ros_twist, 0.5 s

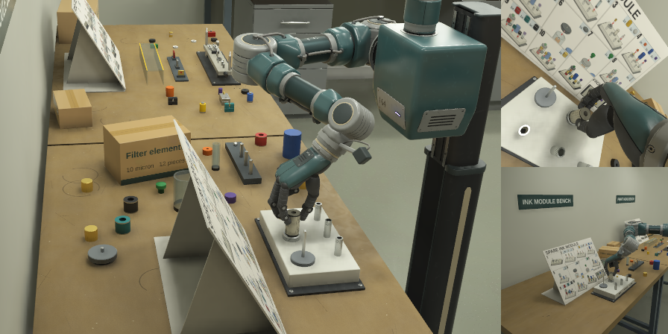R 399 209 88, 1 -4 -100, 100 -1 1, 19, tips 15 29 124, 24 63 126, 7 65 126, -10 43 56, -22 42 51. Base. Camera 891 1407 803, -28 -86 -43, -95 29 5

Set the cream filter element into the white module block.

twist: {linear: {x: -0.001, y: 0.000, z: 0.002}, angular: {x: 0.00, y: 0.00, z: 0.00}}
gripper: {position: 0.023}
thumb: {thumb_x: 0.000, thumb_y: -0.027, thumb_z: 0.006}
index: {index_x: 0.002, index_y: 0.012, index_z: 0.003}
middle: {middle_x: 0.000, middle_y: 0.020, middle_z: 0.005}
ring: {ring_x: 0.000, ring_y: 0.000, ring_z: 0.000}
little: {little_x: 0.000, little_y: 0.000, little_z: 0.000}
cmd_vel: {linear: {x: 0.000, y: 0.000}, angular: {z: 0.000}}
